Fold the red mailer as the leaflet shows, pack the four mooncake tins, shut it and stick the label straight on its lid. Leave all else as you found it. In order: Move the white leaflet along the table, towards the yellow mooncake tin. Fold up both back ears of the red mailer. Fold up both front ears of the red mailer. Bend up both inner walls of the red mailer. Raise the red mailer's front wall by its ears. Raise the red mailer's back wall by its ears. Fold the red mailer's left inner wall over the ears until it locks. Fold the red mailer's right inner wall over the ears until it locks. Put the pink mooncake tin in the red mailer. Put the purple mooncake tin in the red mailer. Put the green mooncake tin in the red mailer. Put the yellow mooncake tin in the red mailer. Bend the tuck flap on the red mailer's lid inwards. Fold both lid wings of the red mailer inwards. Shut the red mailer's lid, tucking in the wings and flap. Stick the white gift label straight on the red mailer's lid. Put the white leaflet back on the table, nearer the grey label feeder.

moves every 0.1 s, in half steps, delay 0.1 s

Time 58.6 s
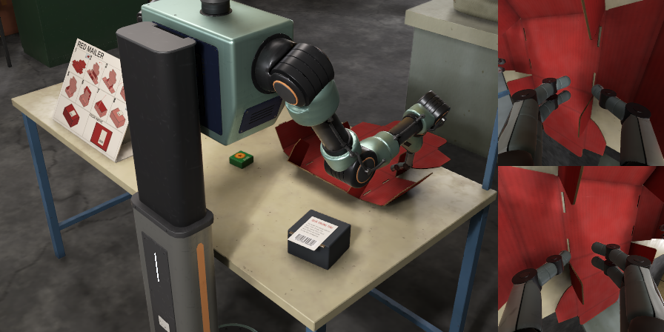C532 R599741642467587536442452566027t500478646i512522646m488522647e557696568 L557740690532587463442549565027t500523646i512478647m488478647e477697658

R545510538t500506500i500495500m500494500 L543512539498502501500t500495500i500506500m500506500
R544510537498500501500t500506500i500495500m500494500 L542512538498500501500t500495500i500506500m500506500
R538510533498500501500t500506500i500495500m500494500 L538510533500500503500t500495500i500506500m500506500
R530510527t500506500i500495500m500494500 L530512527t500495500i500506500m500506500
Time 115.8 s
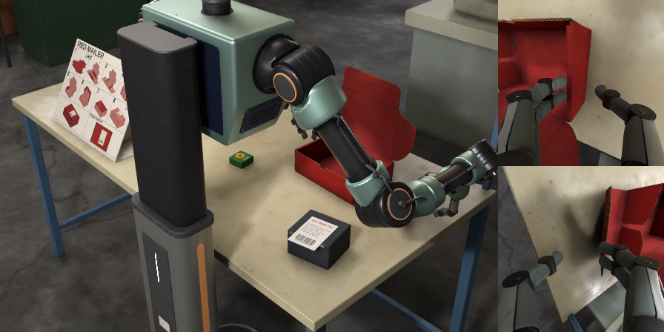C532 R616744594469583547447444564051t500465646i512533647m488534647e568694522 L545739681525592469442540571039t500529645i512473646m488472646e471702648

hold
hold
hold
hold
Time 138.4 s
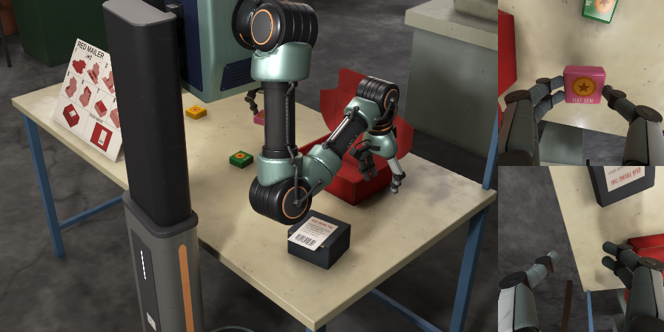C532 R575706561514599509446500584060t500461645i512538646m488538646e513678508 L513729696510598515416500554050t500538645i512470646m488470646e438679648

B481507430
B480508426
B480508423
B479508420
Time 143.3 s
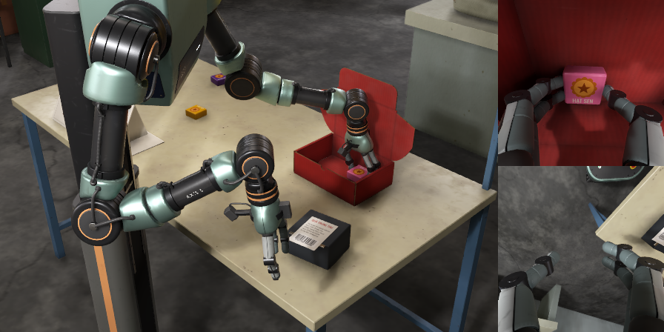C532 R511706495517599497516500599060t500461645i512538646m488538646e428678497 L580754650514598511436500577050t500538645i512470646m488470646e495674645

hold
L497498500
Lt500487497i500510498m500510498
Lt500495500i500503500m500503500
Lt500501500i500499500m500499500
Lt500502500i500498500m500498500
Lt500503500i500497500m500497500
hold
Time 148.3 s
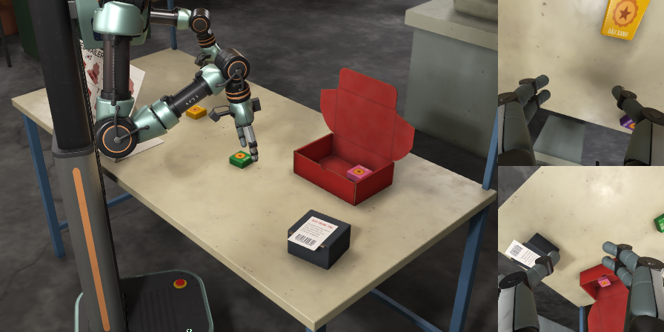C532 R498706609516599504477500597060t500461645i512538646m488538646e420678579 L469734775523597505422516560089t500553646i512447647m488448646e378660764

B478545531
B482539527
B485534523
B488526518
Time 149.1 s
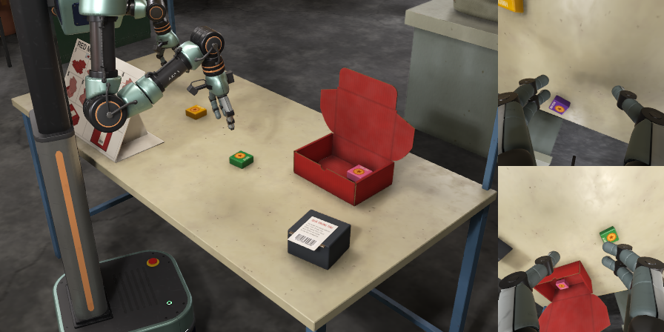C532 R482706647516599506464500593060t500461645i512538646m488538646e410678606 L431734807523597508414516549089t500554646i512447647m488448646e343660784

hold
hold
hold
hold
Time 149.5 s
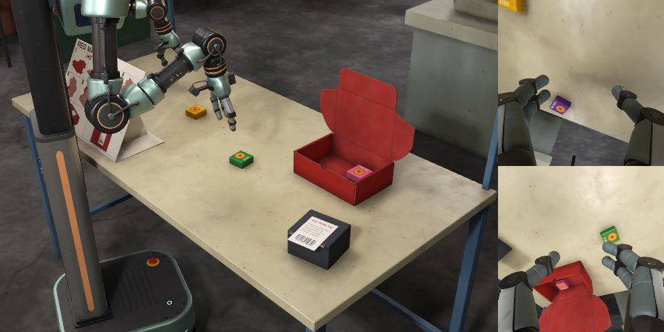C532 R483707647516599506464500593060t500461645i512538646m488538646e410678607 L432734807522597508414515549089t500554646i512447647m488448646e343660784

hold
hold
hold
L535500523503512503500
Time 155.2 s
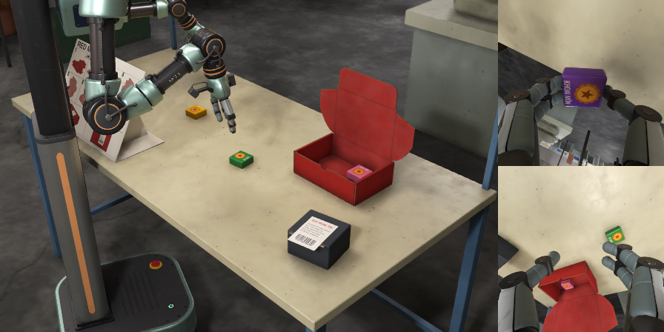C532 R484706640516599505467501594060t500461645i512538646m488538646e411678600 L466726812547587516422532554050t500537645i512470647m488469646e364668777

B510451463
B511444458
B512438453
B512435451
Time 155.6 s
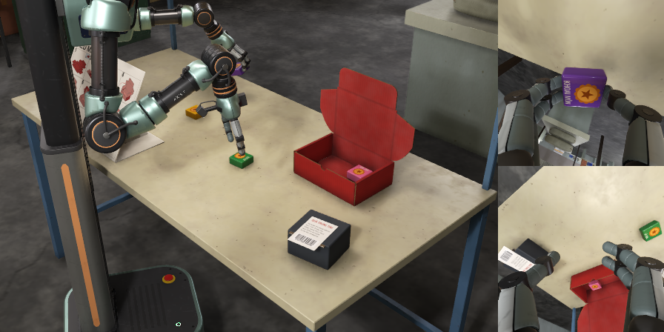C532 R491706609516599504478500597060t500461645i512538646m488538646e413678579 L493726782548587511429532562050t500537645i512470647m488469646e387668759

B512432449
B512433449
B512435450
B512435451
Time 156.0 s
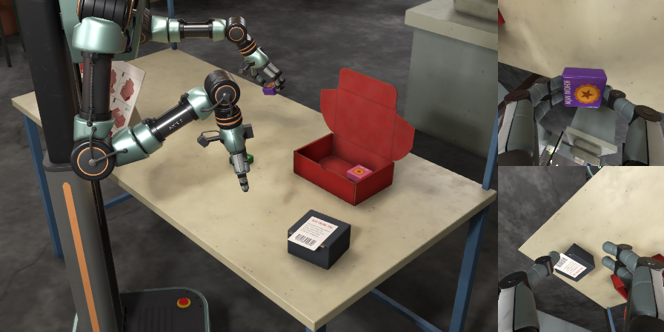C532 R494707567517599502492500600060t500461645i512538646m488538646e412678550 L522726738549587504439532572050t500537645i512470647m488469646e413668732

L495498504 B511439454
B511444458
B510451463
B509458468
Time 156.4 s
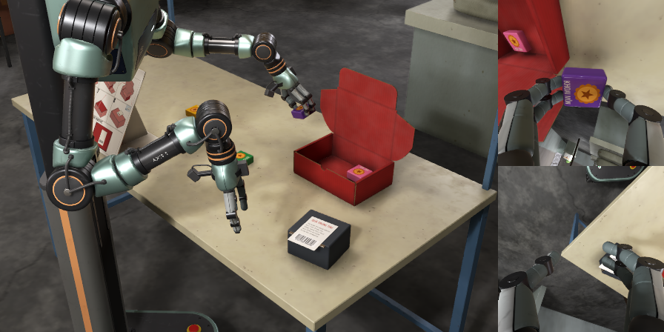C532 R491706533517599499505500600060t500461645i512538646m488538646e407678523 L540726699549587498448532579050t500537645i512470647m488469646e434668704

B506467474
B505476481
B503486489
hold
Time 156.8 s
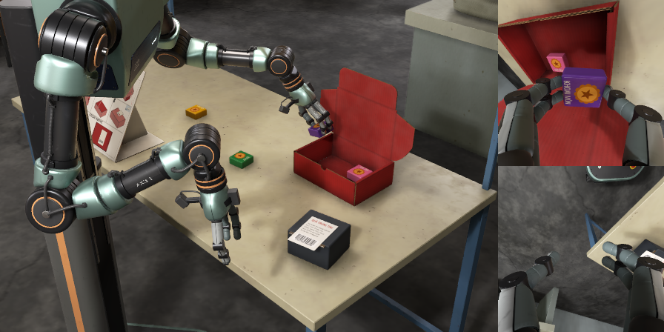C532 R487707506517599498515499599060t500461645i512538646m488538646e403678508 L551726667549587493456531584050t500537645i512470647m488469646e444668686

hold
hold
hold
hold
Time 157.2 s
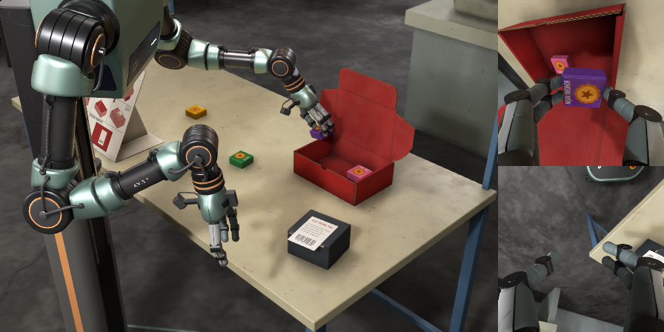C532 R486706506517599497515500599060t500461645i512538646m488538646e402678507 L551726666549587492457532584050t500537645i512470647m488469646e445668684

hold
hold
hold
hold
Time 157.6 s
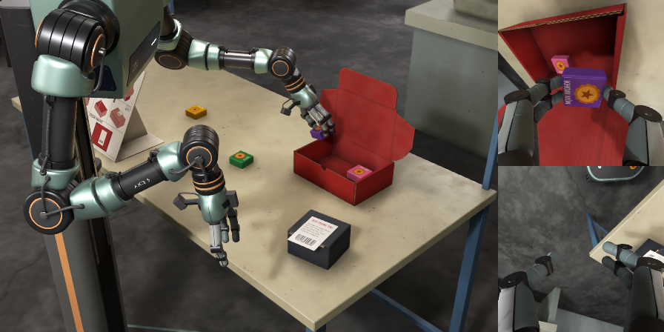C532 R486706505517599498515500599060t500461645i512538646m488538646e403678507 L552726665549587492457532584050t500537645i512470647m488469646e445668684

L528506503507490520500
L558514501515480540500
L569514495516478544500
L560512494516480541500
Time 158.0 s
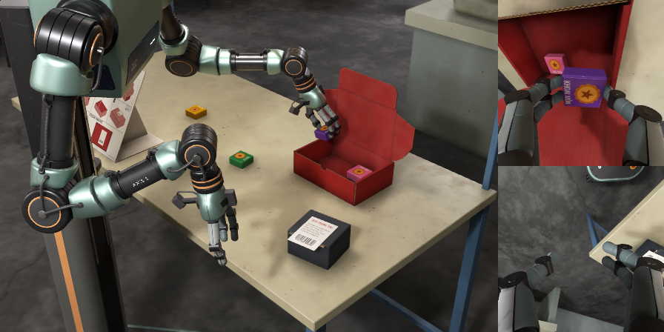C532 R486706506517599497515500599060t500461645i512538646m488538646e403678507 L557728666537593500447521582050t500537645i512470647m488469646e457671674

L544506497513484534500
L519500497507492518500
hold
hold
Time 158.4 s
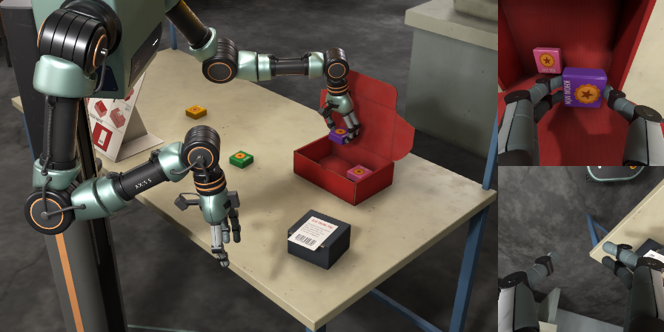C532 R487707505517599498515500599060t500461645i512538646m488538646e402678507 L567731665513599511436500577050t500537645i512470647m488469646e479668660

hold
hold
hold
L502498499
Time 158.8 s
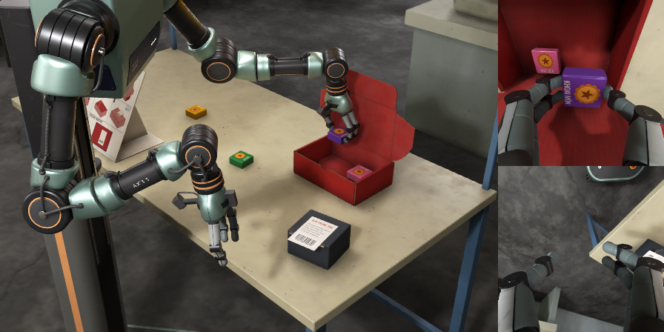C532 R486706505517599497515500599060t500461645i512538646m488538646e402678507 L566731666513598511436500577050t500537645i512470647m488469646e479668660

hold
hold
hold
hold
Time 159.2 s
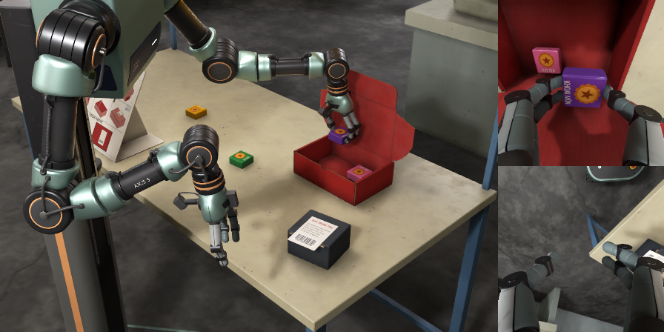C532 R486706505517599498515500599060t500461645i512538646m488538646e402678507 L567731666513598511436500577050t500537645i512470647m488469646e479668660

L499522498500498500500
L499544498
L499554498
L499554498
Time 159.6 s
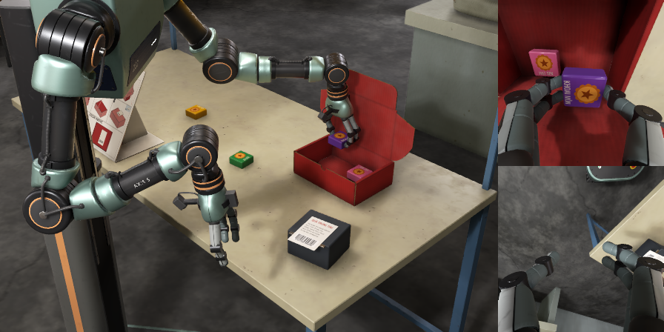C532 R486706505517599497515500599060t500461645i512538646m488538646e402678507 L567734665513599511435500576050t500537645i512470647m488469646e480668658

L499552498
L499552498500498500500
L497554500
L497550500
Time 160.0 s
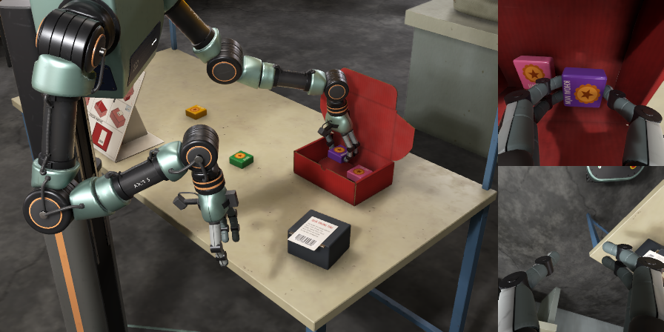C532 R486706505517599497515500599060t500461645i512538646m488538646e402678507 L567748665513599511435500576050t500537645i512470647m488469646e483667655

L497528500
hold
hold
L497498500
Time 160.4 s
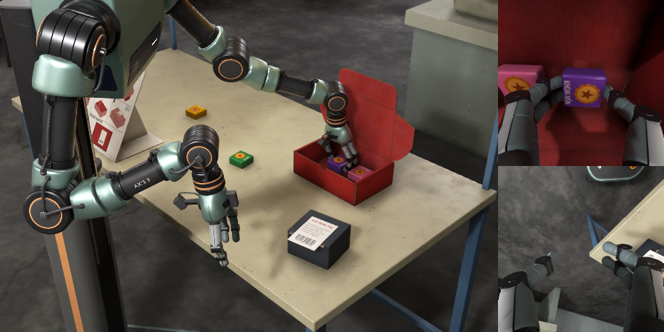C532 R486706505517599498515500599060t500461645i512538646m488538646e402678507 L567755665513599511435500576050t500537645i512470647m488469646e487664653

hold
hold
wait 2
L497496500
L496494501
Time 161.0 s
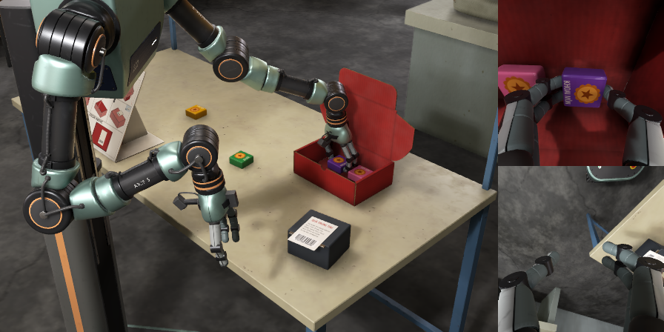C532 R486706505517599497515500599060t500461645i512538646m488538646e402678507 L567755665513599511435500576050t500537645i512470647m488469646e487664653

hold
hold
L497498500
L497498500
Lt500491499i500507499m500507499
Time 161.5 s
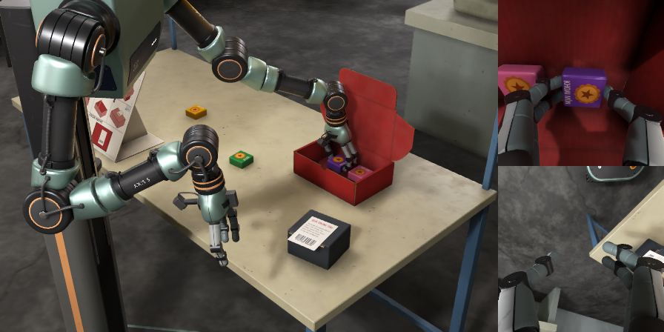C532 R486706505517599497515500599060t500461645i512538646m488538646e402678507 L566755665513599511435500576051t500537645i512469647m488469647e486665653

L497498500t500501500i500501500m500501500
L497490500t500502500i500499500m500499500
L499470498502500499500t500502500i500497500m500497500
L497446500t500501500i500497500m500497500
L498424501t500501500
L497412500t500499500i500496500m500496500
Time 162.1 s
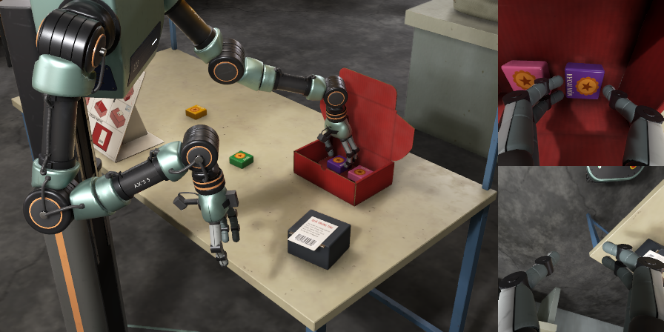C532 R486706505517599498515500599060t500461645i512538646m488538646e402678507 L567749665513598512435500576056t500540646i512467647m488467647e483667655

L497408500t500498500
L497428500
L499466498
hold
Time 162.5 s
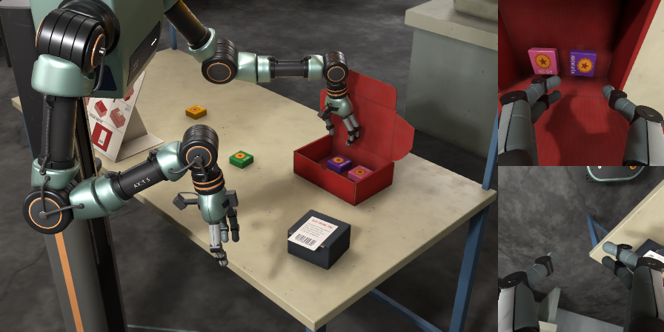C532 R486706505517599497515500599060t500461645i512538646m488538646e402678507 L566731665514598512435500576058t500539646i512464647m488464647e479668659

hold
hold
hold
L457502507500524500500t500504500i500496500m500496500
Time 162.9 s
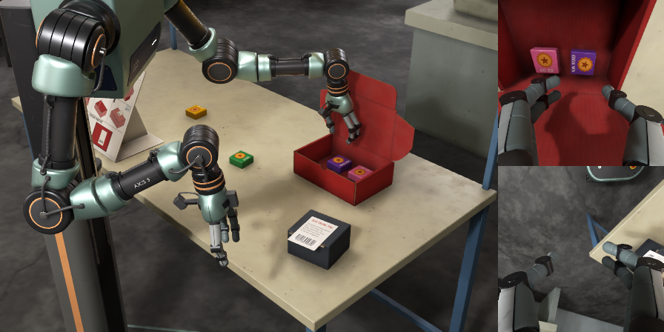C532 R486706505517599498515500599060t500461645i512538646m488538646e402678507 L567731665513598512435500576058t500538646i512463647m488463647e479668659

L413506515500546500500t500512500i500487500m500487500
L393506519500554500500t500515500i500485500m500485500
L395504517499554498500
L399506516498552501500
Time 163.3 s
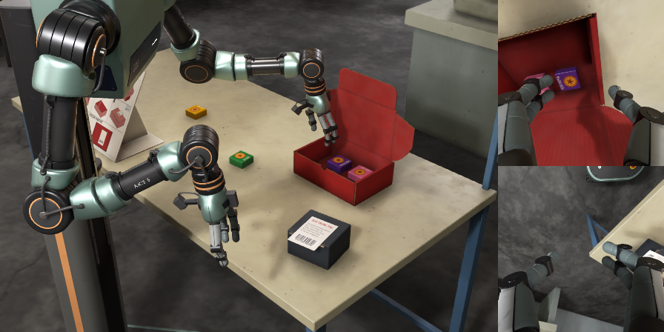C532 R486706505517599498515500599060t500461645i512538646m488538646e402678507 L550732668517598507462500592082t500551646i512451647m488451647e463672669

L399508516498554501500
L403508515500552500500
L401508515500552500500
L399506516500552500500
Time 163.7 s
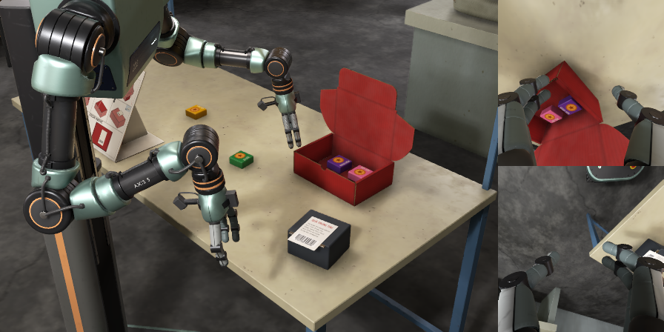C532 R486706505517599498515500599060t500461645i512538646m488538646e403678507 L528734672518598500501500600089t500554646i512448647m488448647e443666687

L398506518498554501500
L399506516498554501500
L401506515500552500500
L399506516500552500500
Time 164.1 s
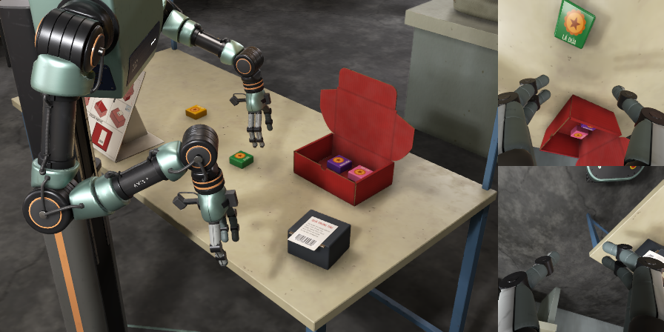C532 R486706505517599497515500599060t500461645i512538646m488538646e403678507 L506735676517598493540500592089t500554646i512448647m488448647e430648704

L408506514498550501500
L443502506498530501500
hold
hold
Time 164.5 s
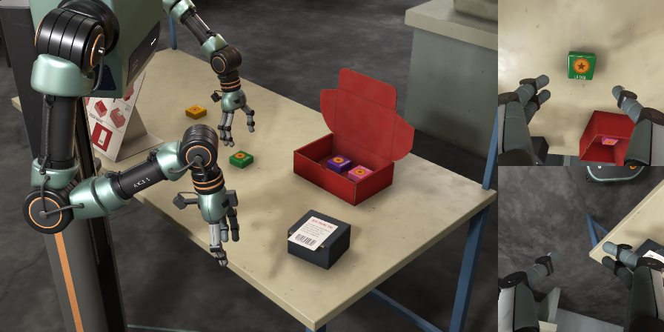C532 R486706505517599497515500599060t500461645i512538646m488538646e403678507 L491736678514598488564500576089t500554646i512448647m488448647e432626716

L500498500501500502500
hold
hold
L500524500500502500500t500494500i500504500m500504500
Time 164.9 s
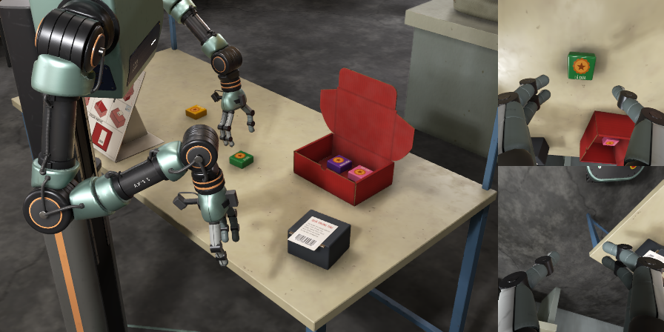C532 R486706505517599497515500599060t500461645i512538646m488538646e403678507 L491736678513598489565500576089t500554646i512448647m488448647e432626716

L502552499502504499500t500486500i500511500m500512500
L499562496500504500500i500511500m500512500
L497558497500504500500i500512500m500512500
L500554497i500512500m500512500
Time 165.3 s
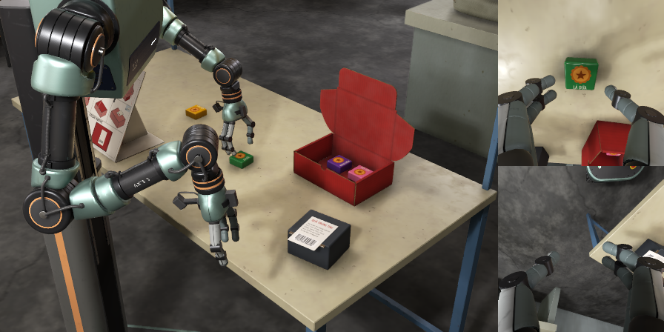C532 R486706505517599497515500599060t500461645i512538646m488538646e403678507 L491747678513598488566500575066t500542646i512458647m488458647e422642707

L502552499t500498500i500512500m500512500
L500534500t500491500i500505500m500505500
Lt500489500i500505500m500505500
Lt500497499i500503499m500503499
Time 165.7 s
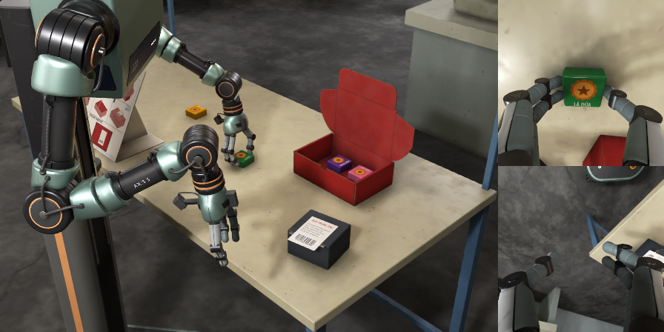C532 R486706505517599497515500599060t500461645i512538646m488538646e403678507 L491756678513598488567500574053t500538646i512468647m488468647e419654697

Lt500493498i500510498m500510498
Lt500486496i500515496m500515496
Lt500484497i500513497m500513497
Lt500482496i500514497m500514497
L499498498
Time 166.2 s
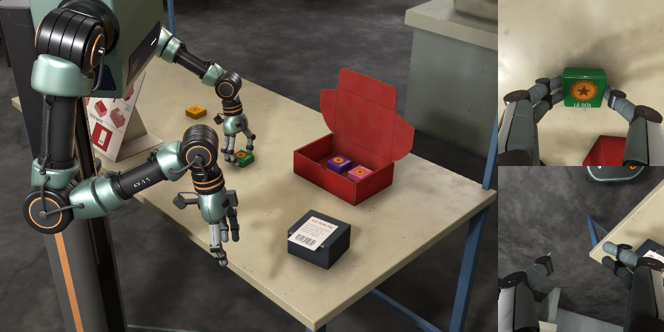C532 R486706505517599497515500599060t500461645i512538646m488538646e403678507 L491756678513598488567500574050t500537645i512470646m488470646e419654697

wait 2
L500492500
L500454500
L503418497500498500500
L524420488500484500500
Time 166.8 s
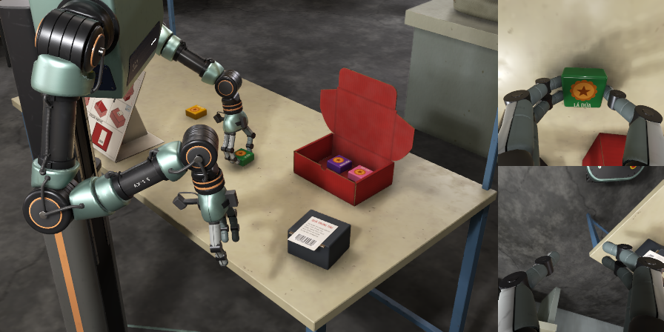C532 R486706505517599497515500599060t500461645i512538646m488538646e403678507 L491752678513598488567500574050t500537645i512470646m488470646e420650700

L547442479500468500500
L571462472500454500500
L581474469500448500500
L587478467499442498500
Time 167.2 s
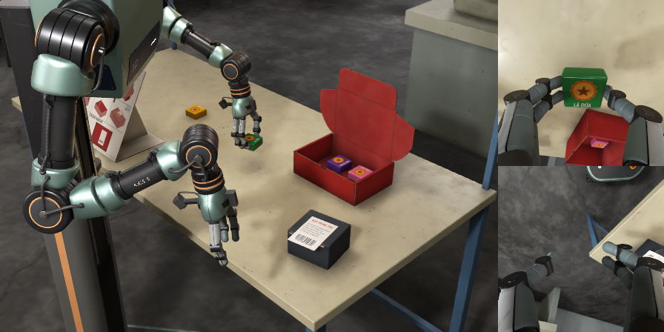C532 R486706505517599497515500599060t500461645i512538646m488538646e403678507 L501739675515598491550500587050t500537645i512470646m488470646e426646705

L582480468500442500500
L584482466500444500500
L585482468500444500500
L585482468500444500500
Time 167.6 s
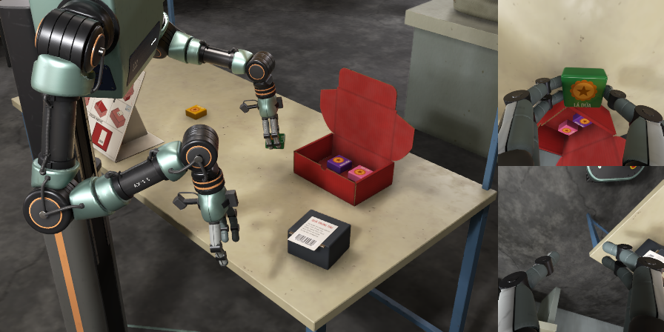C532 R486706505517599497515500599060t500461645i512538646m488538646e403678507 L520735668517598498508500600050t500537645i512470646m488470646e434664689

L584482469502444499500
L584484469502444499500
L585486471502444499500
L588488468500442500500
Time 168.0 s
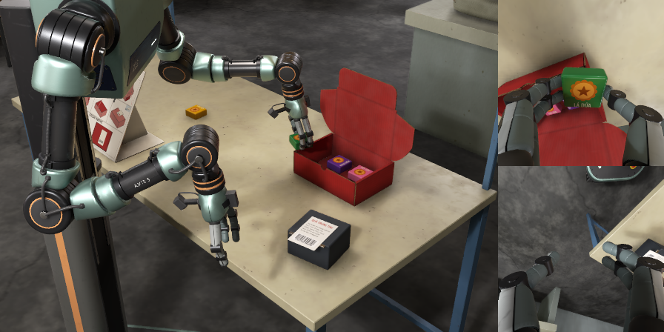C532 R486706505517599497515500599060t500461645i512538646m488538646e403678507 L539732661516599506466500594050t500537645i512470646m488470646e451674671

L581490469500448500500
L550492482502468499500
L513496494
L496496501500498497500
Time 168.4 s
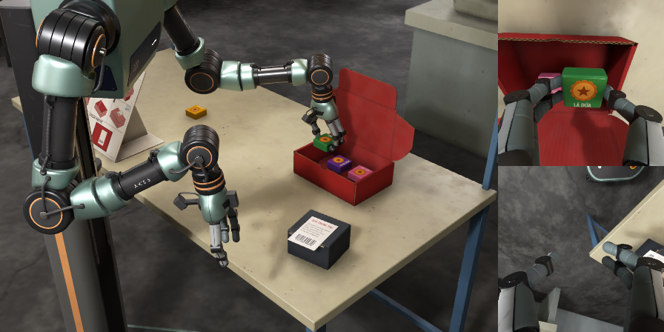C532 R486707505517599498515500599060t500461645i512538646m488538646e403678507 L555731655513599511435500576050t500537645i512470646m488470646e468674656

L494496502
hold
hold
hold
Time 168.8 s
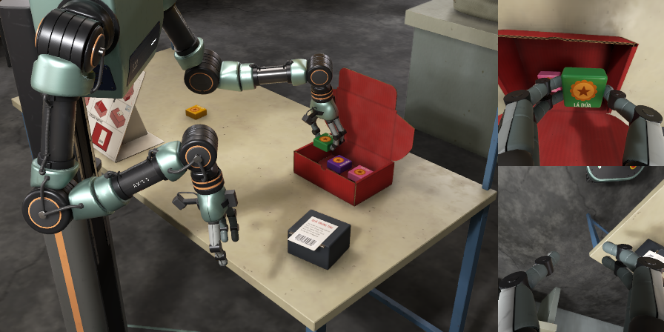C532 R486706505517599497515500599060t500461645i512538646m488538646e402678507 L555730655514598512435500576050t500537645i512470646m488470646e468674656

L500498500
L500500500
hold
hold
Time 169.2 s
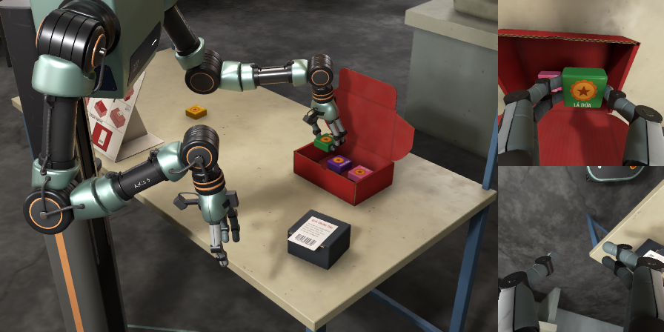C532 R486706505517599498515500599060t500461645i512538646m488538646e403678507 L555731655514598512435500576050t500537645i512470646m488470646e468674656

hold
L497520500
L497544500
L497556500
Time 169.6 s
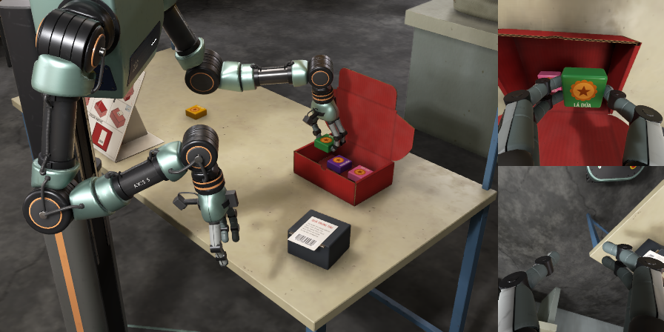C532 R486706505517599498515500599060t500461645i512538646m488538646e402678507 L555732655514598512435500576050t500537645i512470646m488470646e468674656

L498554501500500500500
L497554500
L497552500
L497554500
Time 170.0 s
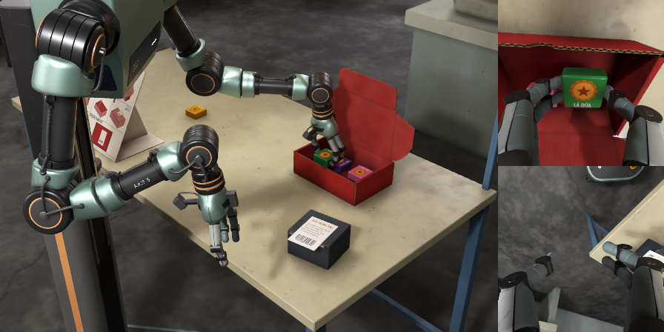C532 R486706505517599497515500599060t500461645i512538646m488538646e403678507 L555745655513598511435500576050t500537645i512470646m488470646e469675653

L497550500
L497528500500502500500
L497508500
hold
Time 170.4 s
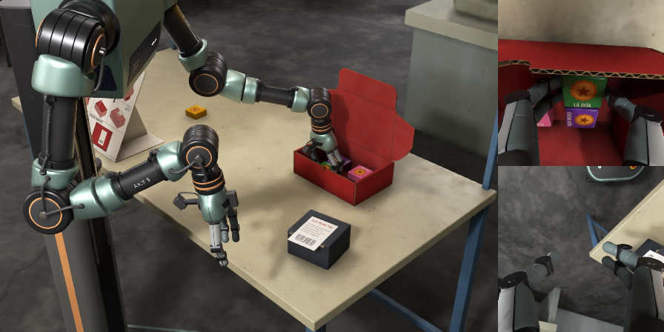C532 R486706505517599498515500599060t500461645i512538646m488538646e402678507 L555755655513599511435500576050t500537645i512470646m488470646e471674651

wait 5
Lt500491499i500507499m500507499
L497494500500498500500t500501500i500501500m500501500
L497478500t500502500i500499500m500499500
L498458501t500502500i500497500m500497500
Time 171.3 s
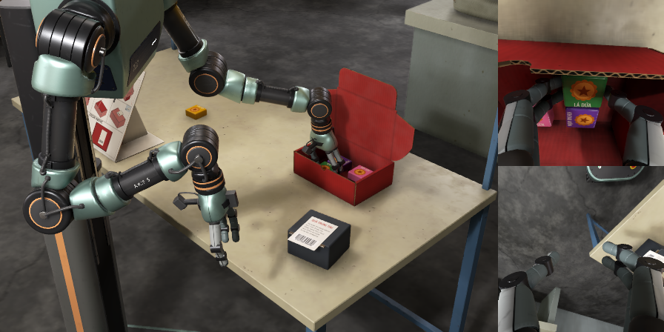C532 R486706505517599498515500599060t500461645i512538646m488538646e402678507 L555755655513599511435500576053t500539645i512469647m488469647e471674651

L498434501t500501500i500497500m500497500
L497416500t500501500
L497410500t500499500i500496500m500496500
L498414501t500498500m500496500
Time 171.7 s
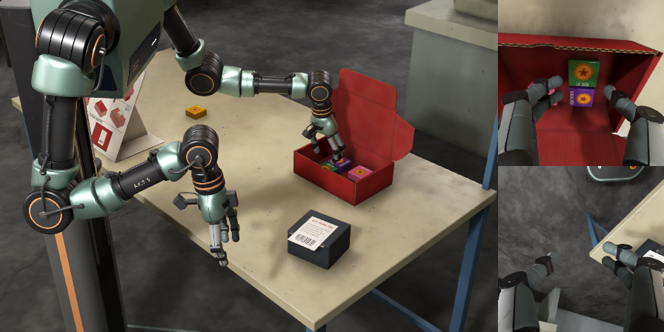C532 R486706505517599498515500599060t500461645i512538646m488538646e402678507 L555742655513598511435500576057t500540645i512466647m488467646e468675654

L500446500
L500480500
Li500499500
hold
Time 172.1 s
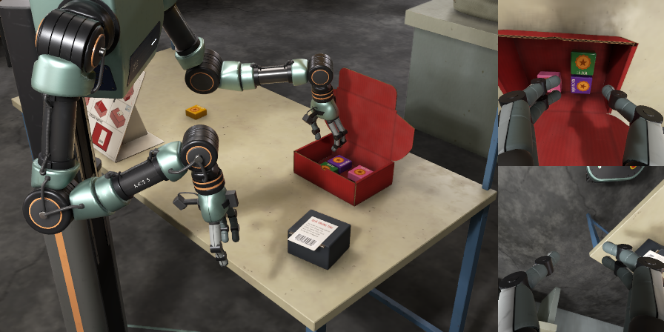C532 R486706505517599497515500599060t500461645i512538646m488538646e403678507 L555730655513598511435500576058t500539645i512463646m488463646e468674656

L500500497499504498500t500504500i500495500m500495500
L517500489499524498500t500512500i500487500m500487500
L533500480500544500500t500514500i500486500m500485500
L542500475500552500500i500489500
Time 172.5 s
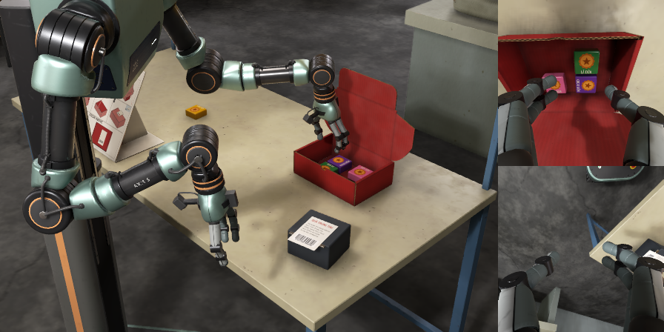C532 R486706505517599497515500599060t500461645i512538646m488538646e403678507 L558731654515599509445500583073t500546646i512455647m488455647e469674656

L542500473500554500500m500495500
L541500474500556500500i500498500
L538498476499552498500
L523498486500532497500
